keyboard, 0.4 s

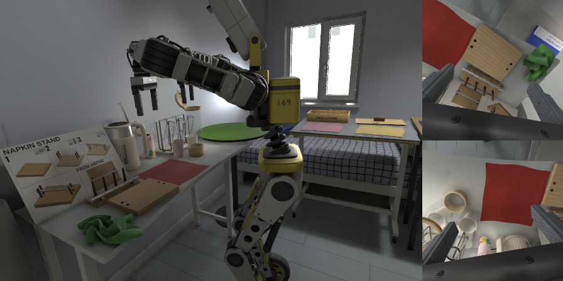R -121 133 1227, 0 100 0, -22 0 -98, 110. L -243 127 914, 0 100 0, -22 0 -98, 110. Base. Camera 1240, -2 28 96, 100 7 0

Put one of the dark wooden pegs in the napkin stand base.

B 0 0 -9.1
